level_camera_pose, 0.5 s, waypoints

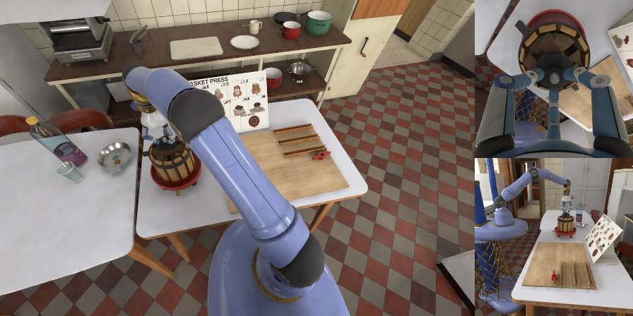R -277 574 504, 0 100 1, 86 0 50, 37, tips 0 -27 146, 23 13 146, -22 13 145. Base. Head -13 54. Camera 834, 0 81 58, 100 0 0
R431643376500600501586500550037t500500500i500500500m500500500 B500500500 E500500

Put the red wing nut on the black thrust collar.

R447638379499600502572499569093t500470501i526515501m473515501
